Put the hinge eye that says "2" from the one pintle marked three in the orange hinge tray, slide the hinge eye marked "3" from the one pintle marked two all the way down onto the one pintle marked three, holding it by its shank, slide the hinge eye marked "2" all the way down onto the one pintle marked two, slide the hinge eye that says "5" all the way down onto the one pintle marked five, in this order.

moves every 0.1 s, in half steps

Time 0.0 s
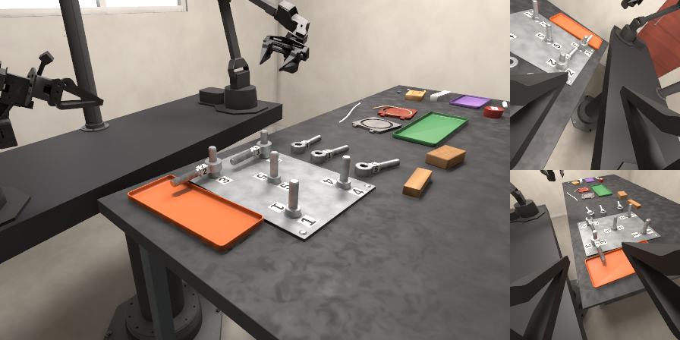C526 R426546415578542546555489417066 L513547524449545427414471542066

R504490499500500498497 L502490498498500498500
R522494509496498501500
R548498522491496508490
R585512547483492519500
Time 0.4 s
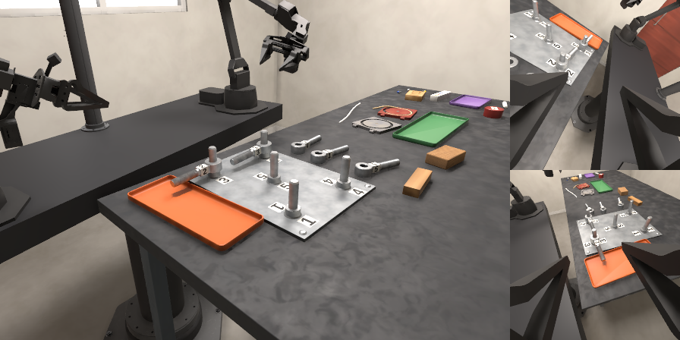C526 R430547416576546546556489418066 L513547524449545427414471542066

R615532570475488531484
R636550587468486540500
R647562593465482544495
R647564591465480544500
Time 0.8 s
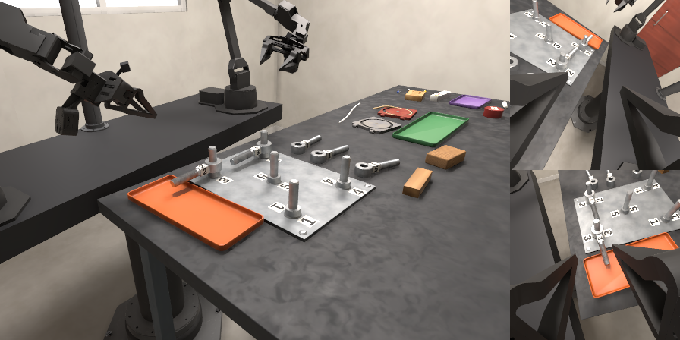C526 R449558429557570543564494423045 L513547524449545427414471542066

R639566582466480542500
R617560568473484533500
R590554552483488519500
R562538534
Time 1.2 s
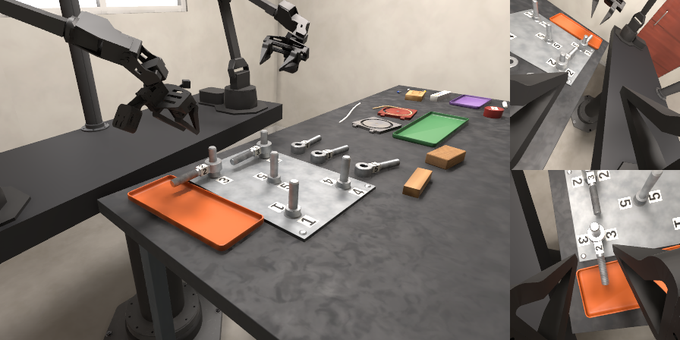C526 R466570439539585536571498430045 L513547524449545427414471542066

R540518520
R524500512
hold
hold
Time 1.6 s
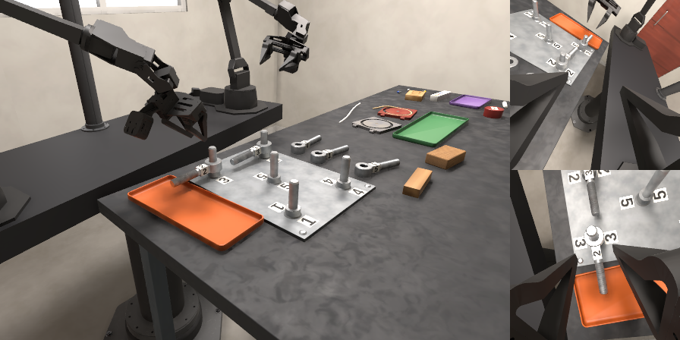C526 R469573441537586536571498430045 L513547524449545427414471542066

hold
R508512509502502498500
R506544511502504500500
R504574513502506502500
R502588514502506502500
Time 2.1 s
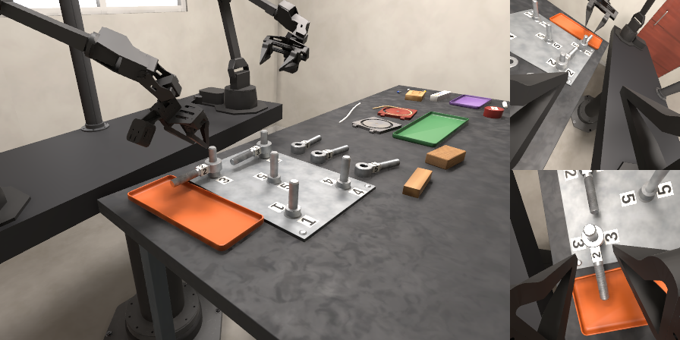C526 R469579441537586535570499429045 L513547524449545427414471542066

R504582512
R506568509502504500500
R505552507
R503540508
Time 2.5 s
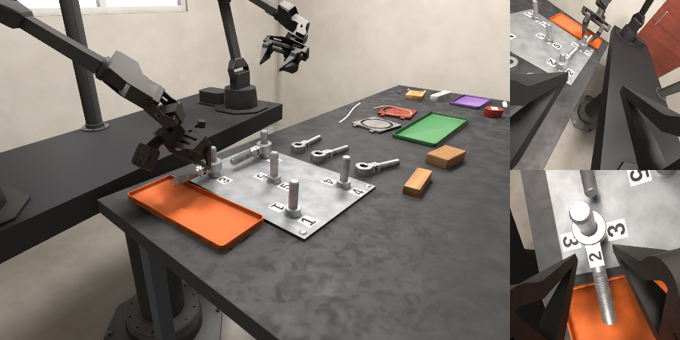C526 R470592442537586535568500427045 L513547524449545427414471542066

R503524506
R501510506502500498460
R503500506502500498460
R503496506502500498460
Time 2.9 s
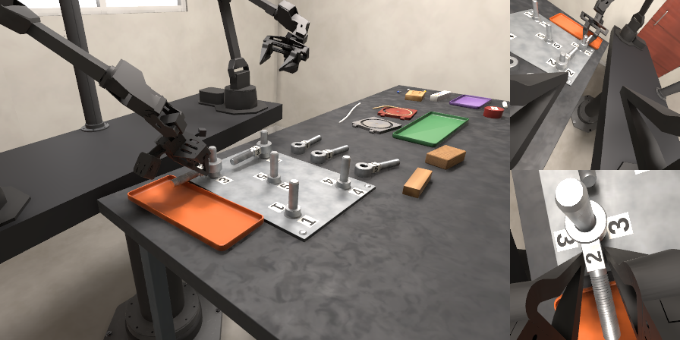C526 R470596442537586535568500426019 L513547524449545427414471542066

hold
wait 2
R513458506503500491500
R521426505504502487500
R523402504504502485500
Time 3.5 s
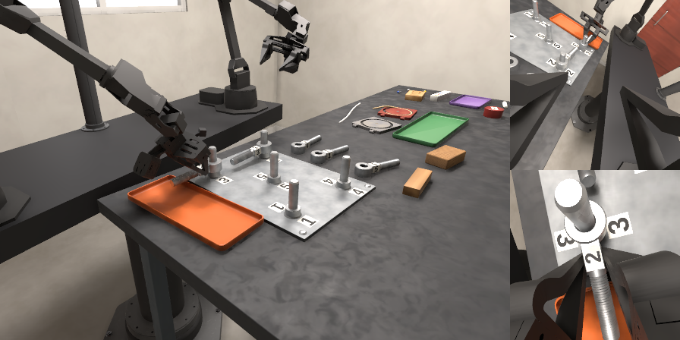C526 R470596442537586535567501426019 L513547524449545427414471542066

R525386502505502483500
R520384501509500480500
R514392500513500480500
R518384499514500477500
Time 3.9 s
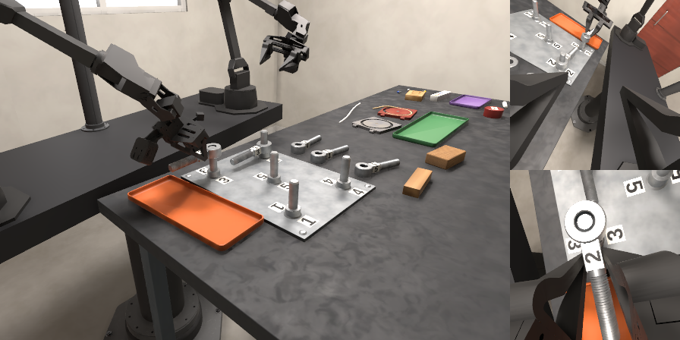C526 R470586442540584537568501427019 L513547524449545427414471542066

R520378499512498474500
R521384494497482468500
R520398487479460459500
R521418480457434450500
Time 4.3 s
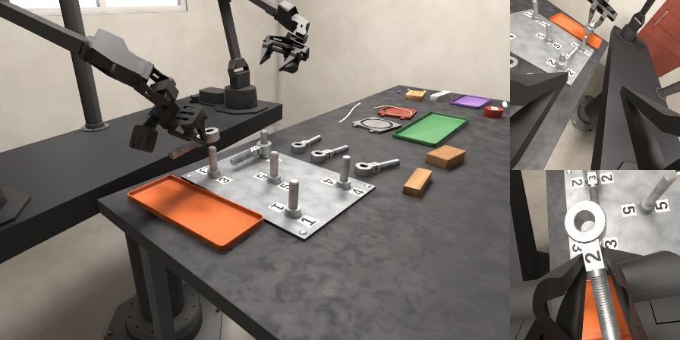C526 R470577441543581539575493434019 L513547524449545427414471542066

R520432474442418443500
R522442472433408440500
R519444470429402441500
R519446468428400443500
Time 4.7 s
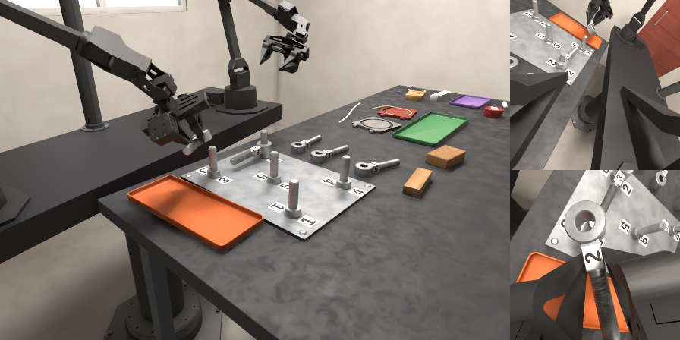C526 R470576437544584532589454497019 L513547524449545427414471542066

R521446468426398445500
R519448466427398449500
R519450466427398451500
R517450467426396456500
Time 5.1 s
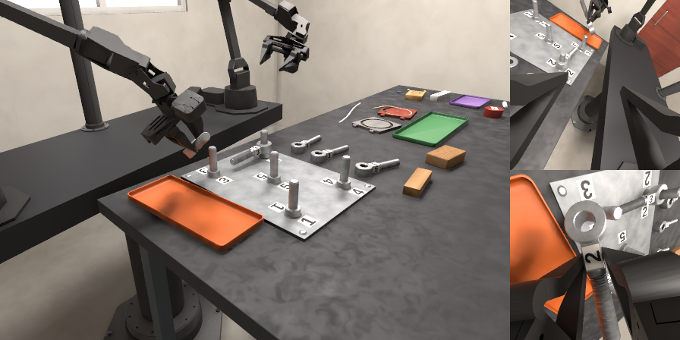C526 R471576432545586524558451565019 L513547524449545427414471542066

R517452467426396458500
R515454467425396462500
R513454467425394464500
R512456465424394468500
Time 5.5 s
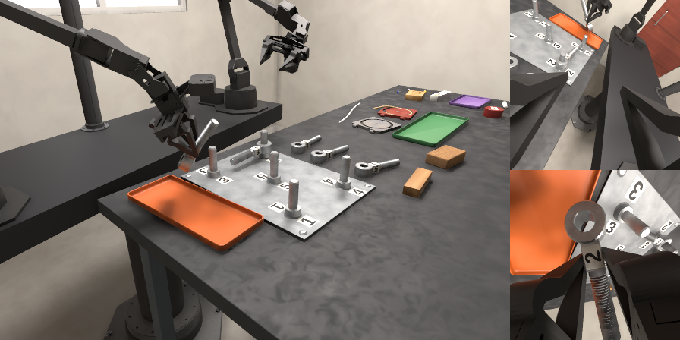C526 R471576427546588515498483599019 L513547524449545427414471542066

R512456465424394470500
R512458465425394474500
R513456467423392476500
R512456465423392478500
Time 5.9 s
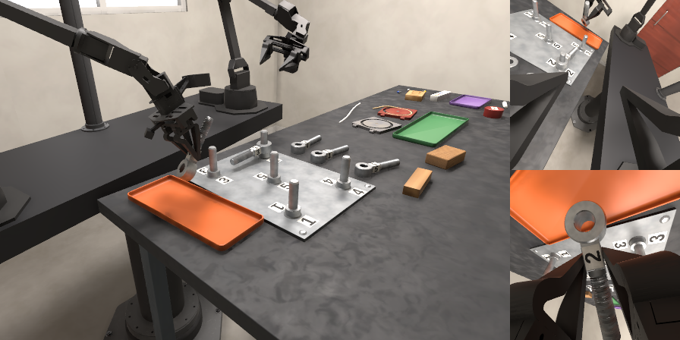C526 R471576423546589508446521582019 L513547524449545427414471542066

R512456465422392481500
R512456465422392485500
R511460466423394489500
R509466470422392493500
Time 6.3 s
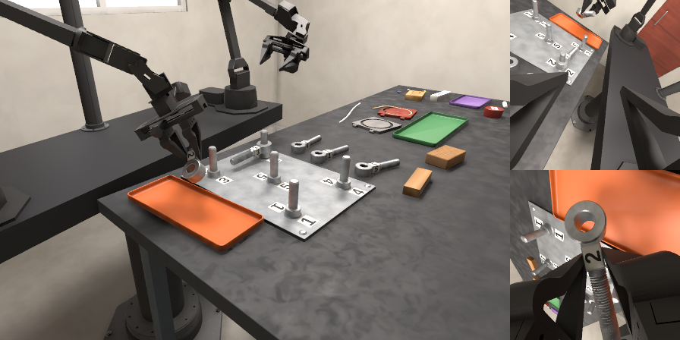C526 R471576417547588497412547510019 L513547524449545427414471542066

R508474472422392495500
R508480476421390499500
R507486483421390503500
R508486488422390507500
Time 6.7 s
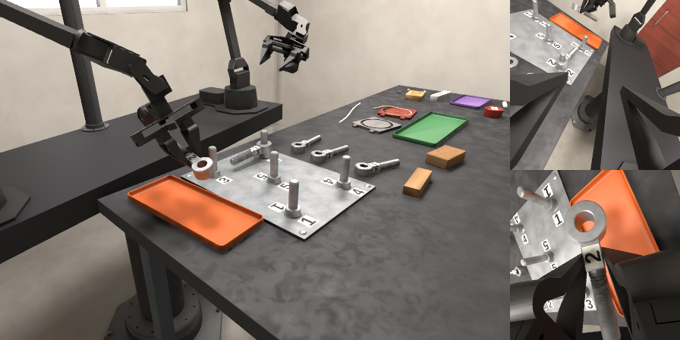C526 R471577413548587488428532439019 L513547524449545427414471542066

R508494488426398508500
R509518482444424505500
R510542476464452502500
R511558480
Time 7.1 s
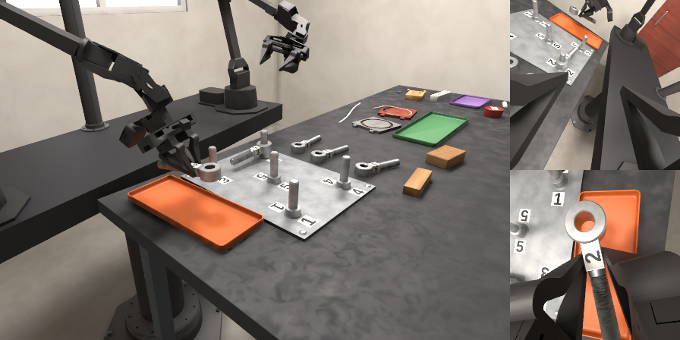C526 R471582410549585483459506409019 L513547524449545427414471542066

R510558484
R509538490
R510516496
R510498498
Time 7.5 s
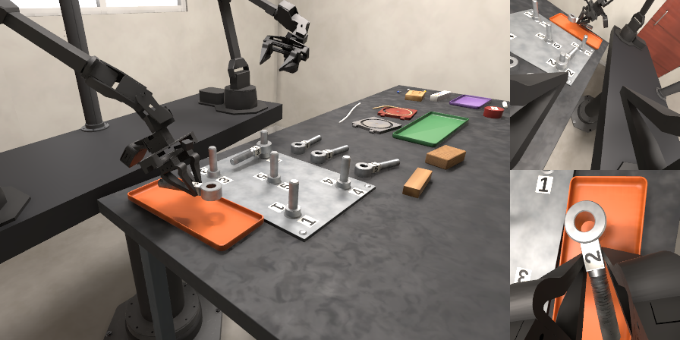C526 R471591409549585482461503408019 L513547524449545427414471542066

R510490498
hold
hold
hold
R508502501501500496500
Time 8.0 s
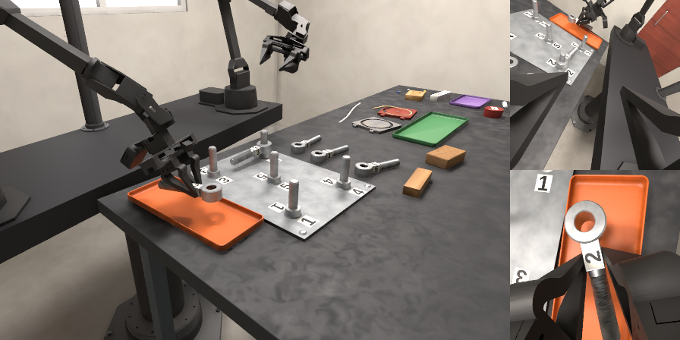C526 R471591409549585482461503408019 L513547524449545427414471542066

R508518501
R508530501503498495500
R509530503503498495500
R508524501
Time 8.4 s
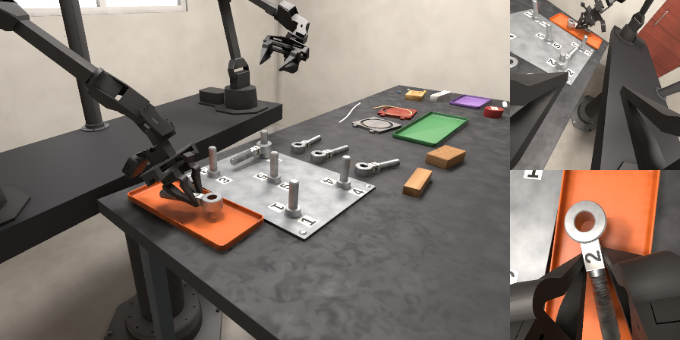C526 R471598409549586484462504408019 L513547524449545427414471542066

R508516501
R510506498
R510496498501500496525
R510492498
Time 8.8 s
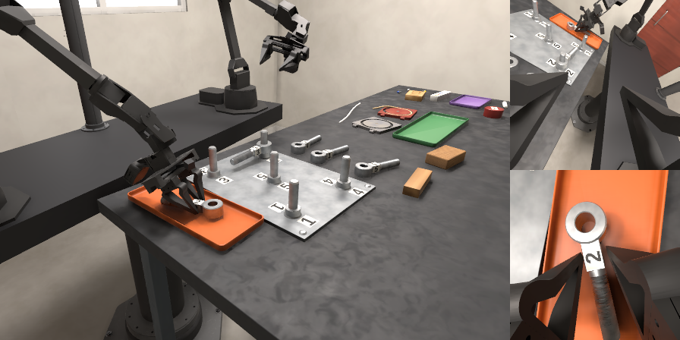C526 R471601409549585484462505408043 L513547524449545427414471542066

hold
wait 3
R514452500501500494500
R520412501501500492500
R520374501500500490500
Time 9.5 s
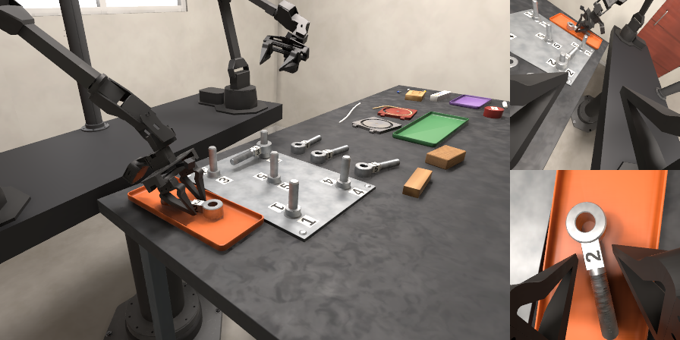C526 R471599409548586484463504407044 L513547524449545427414471542066

R521346503
R515344508502502488500
R516350522502498489505
R528382560503482493500
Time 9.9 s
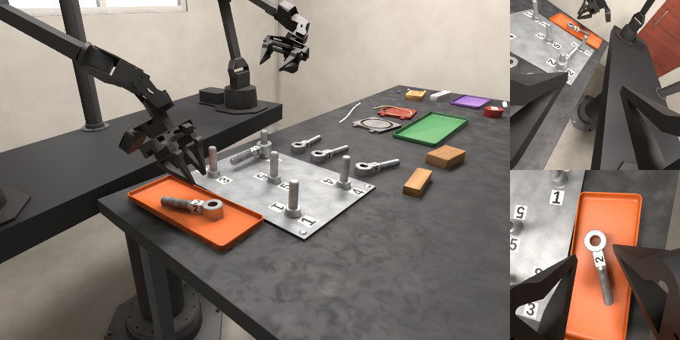C526 R472580409550585483462504407049 L513547524449545427414471542066

R542416605504466497505
R554446641503452495500
R562468664503446495504
R565478674503442493500
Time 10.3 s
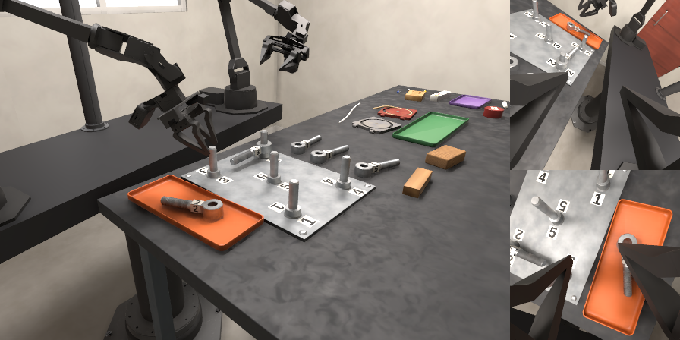C526 R478572423552585493480504402058 L513547524449545427414471542066

R568478677504442489505
R568476679504442487500
R568476675504444485503
R563482662503450483500
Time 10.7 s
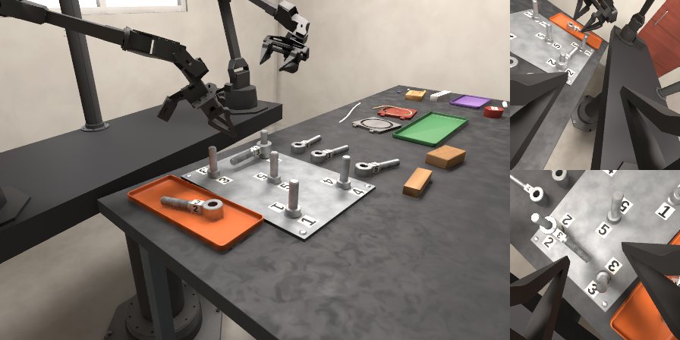C526 R489572453554584512516504401066 L513547524449545427414471542066

R558492640505458483500
R548508604506472485500
R538518571
R527512542
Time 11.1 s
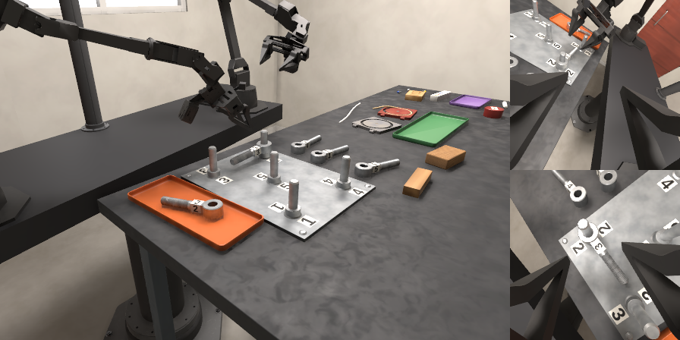C526 R495576470554581522534503406066 L513547524449545427414471542066

R520500525
hold
hold
hold
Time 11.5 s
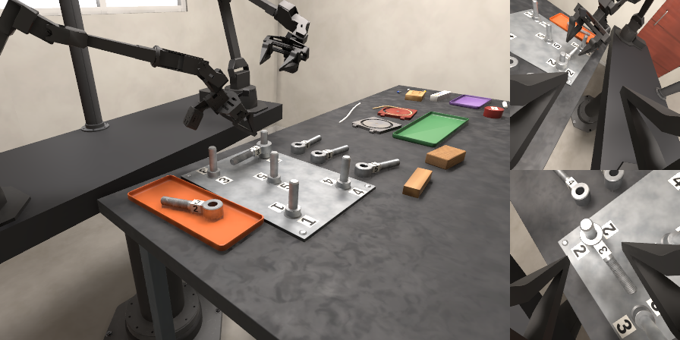C526 R497580473555580523535503406066 L513547524449545427414471542066

hold
R517500507
R525526506503498493500
R529544503
R527544504501498496500
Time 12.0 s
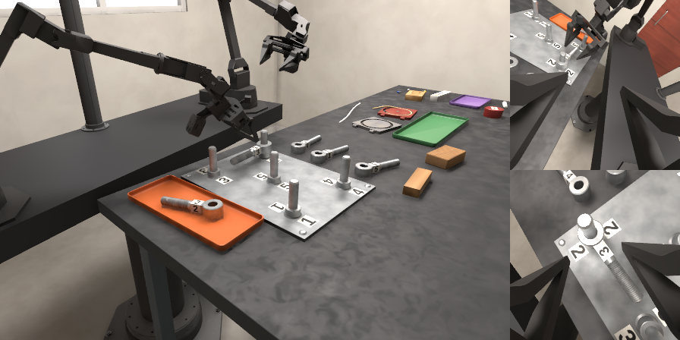C526 R499586474554581524536503407066 L513547524449545427414471542066

R517538505501498496500
R508530509
R502514512503498495500
R500504510502498498460
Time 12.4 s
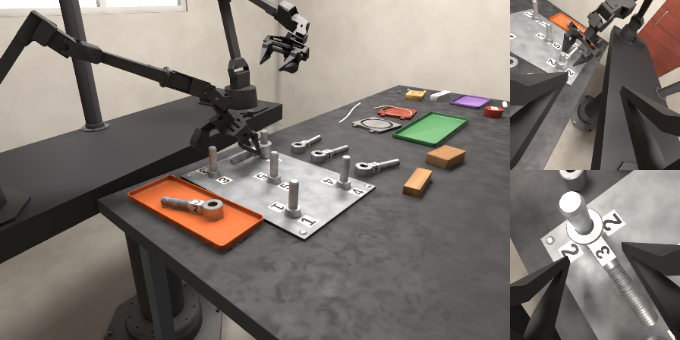C526 R500594474554580524536503407066 L513547524449545427414471542066

R500494510502498498460
R500488510502498498460
R499486516502498498472
hold
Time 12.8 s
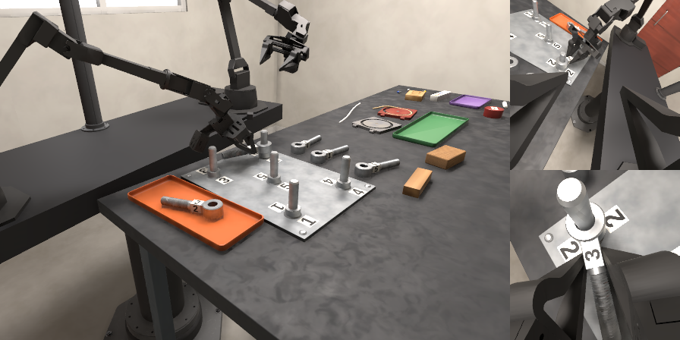C526 R499596474554581524537503407019 L513547524449545427414471542066

hold
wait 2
R513438508505500491500
R522396511508500485500
R524372510509500482500
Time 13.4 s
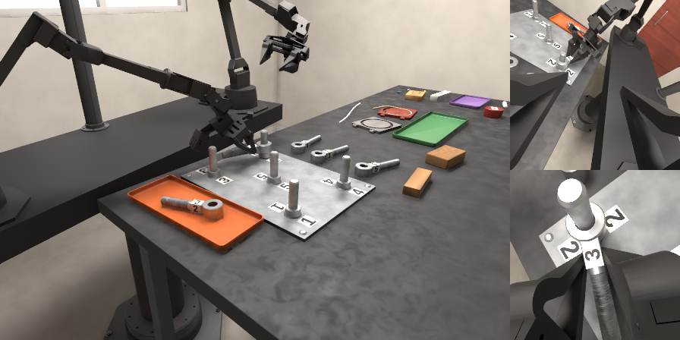C526 R499595474553581524537503407019 L513547524449545427414471543066

R522356511
R520346511512500476500
R514350510513500471500
R512350510515500469500
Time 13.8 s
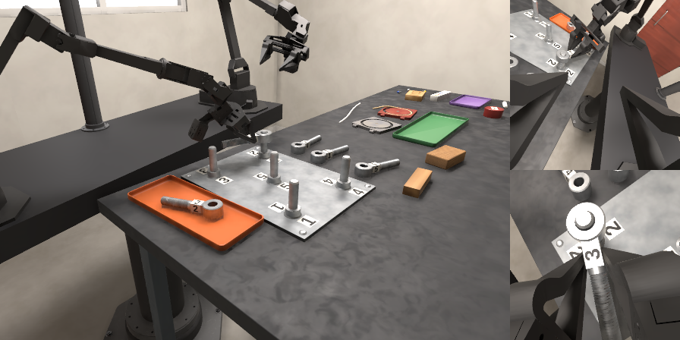C526 R499586474556579525537503407019 L513547524449545427414471543066

R507346507515500471500
R487354484511504482500
R463368458507510495500
R429394427502518510500
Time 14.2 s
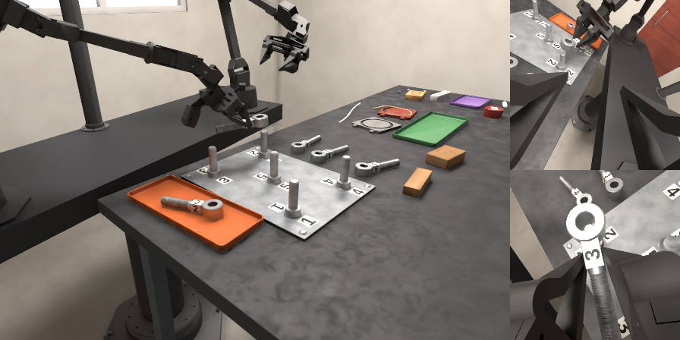C526 R497576473559577526536504407019 L513547524449545427414471543066

R409414404497522519500
R394428390494524523500
R392434390494524523500
R401442405495522521500
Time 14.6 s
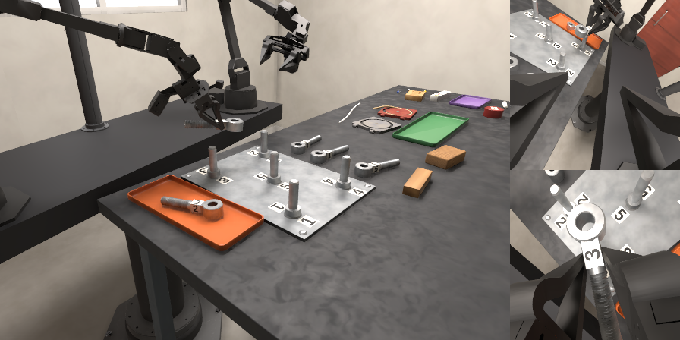C526 R480572458547587515524504403019 L513547524449545427414471543066

R420452422496520515500
R447468448497514509500
R471484470
R489492486501504496500
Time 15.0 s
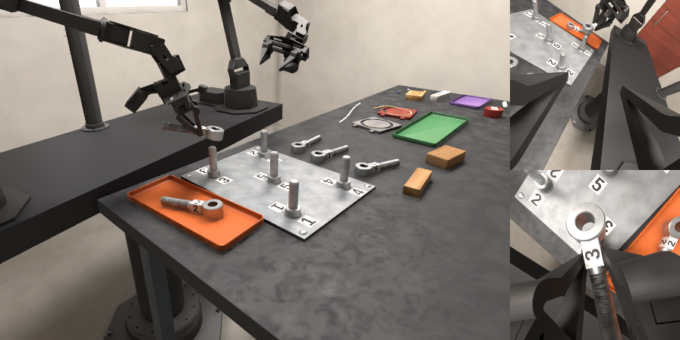C526 R468574448537593508515502401019 L513547524449545427414471543066

R499492494503502493500
R506482497503502493500
hold
R510474498
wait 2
R511468504504502489500
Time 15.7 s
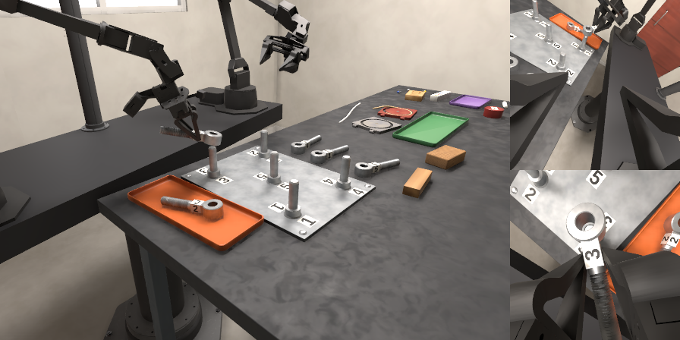C526 R467576447536593507515502401019 L513547524449545427414471543066

R510466509506502485500
R508478509
R506490509504500489500
R504492510
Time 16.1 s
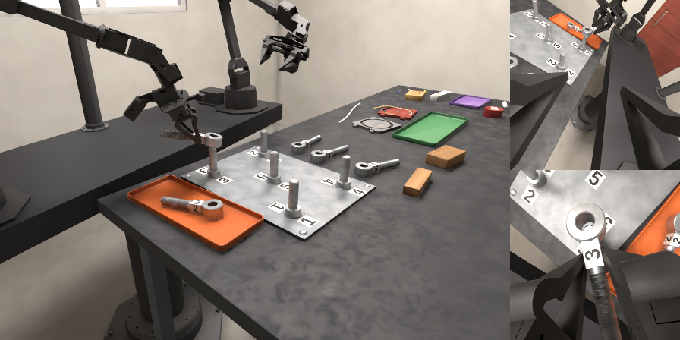C526 R467577447539592507513502401019 L513547524449545427414471543066

R505490507503498493500
R503488506
R503484506503500493500
R503480506504500489500
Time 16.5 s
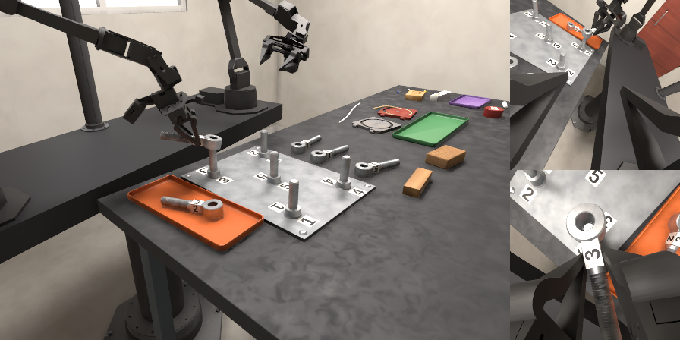C526 R467579447539592508514503401019 L513547524449545427414471543066

R505478507506500485500
R505484507507500479500
R505486507508498472500
R505480507508498474500
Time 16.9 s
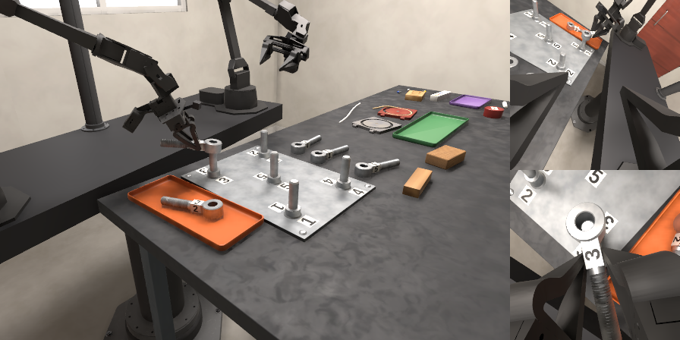C526 R467582447545589509513503401019 L513547524449545427414471543066

hold
R507464507506498485500
hold
hold
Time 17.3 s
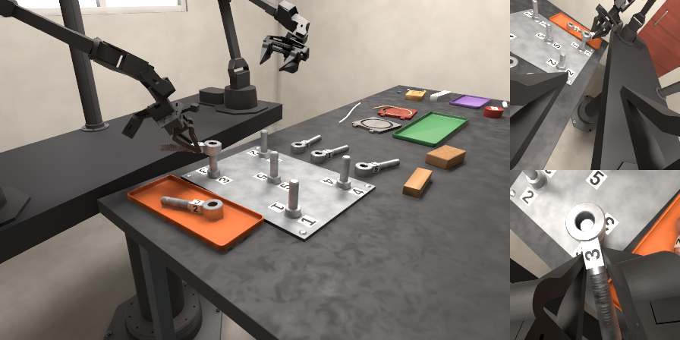C526 R467583447548587510514503401019 L513547524449545427414471543066

R509478507505500491500
R509494505
R509508503
R509520503
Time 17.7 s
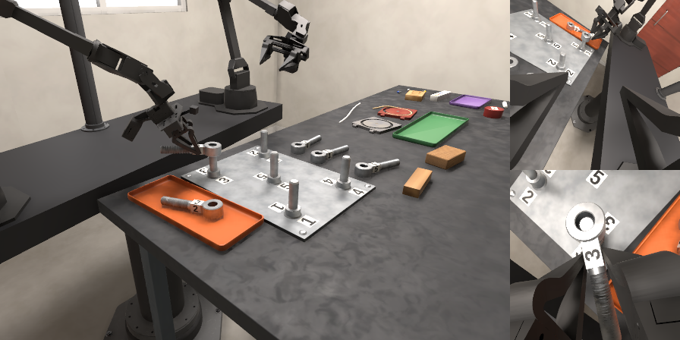C526 R467584447549586510514504401019 L513547524449545427414471543066

R509530503
R509534503
R509532505
R509526505
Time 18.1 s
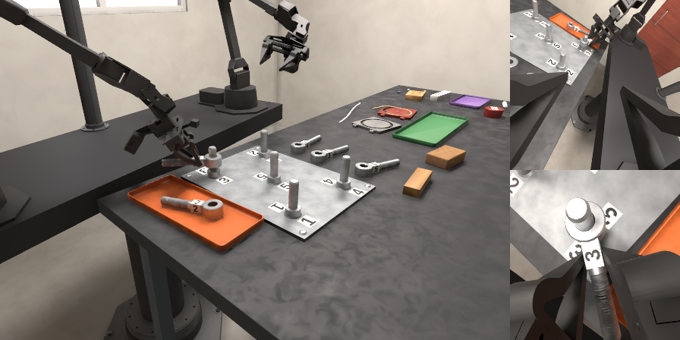C526 R467593447549586510514504401019 L513547524449545427414471543066

R509514505
R509500505503500495525
R509490505
hold
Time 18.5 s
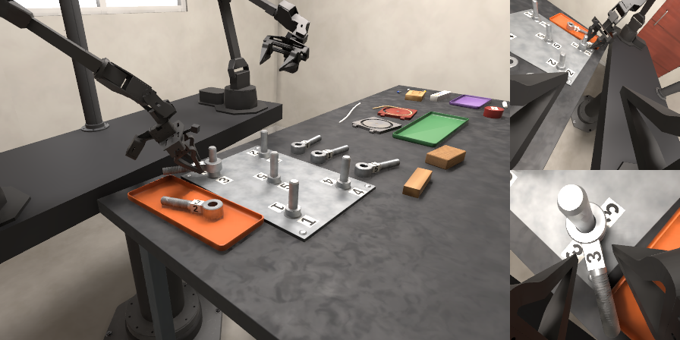C526 R467595448550586511514504401044 L513547524449545427414471543066

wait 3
R511452504503500493500
R515414506503500491500
R517376507
R519350505
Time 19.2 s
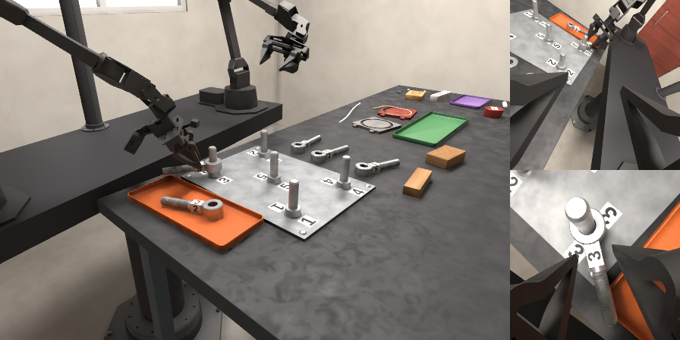C526 R467592447549587510514504401044 L513547524449545427414471543066

R513352484506510489500
R511366454504522489500
R506402404502542489500
R503438362500558490500
